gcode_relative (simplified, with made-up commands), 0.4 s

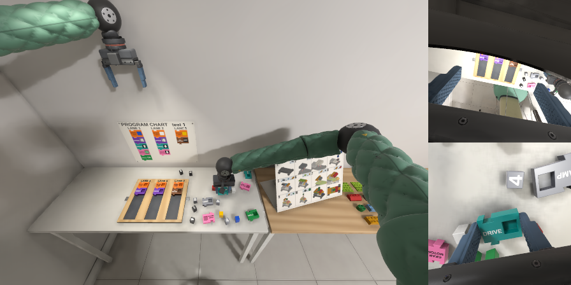R 603 -47 36, 0 0 -100, -7 100 0, 57. L 756 351 575, 0 0 -100, 0 -100 0, 110. Camera 151 2 759, 77 0 -63, 0 -100 0

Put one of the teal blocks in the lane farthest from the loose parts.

T1 G91 G1 X-2.9 Y46.6 Z30.0 A-0.7 B0.0 C17.6 S47.3
T2 G91 G1 X-0.4 Y0.3 Z0.2
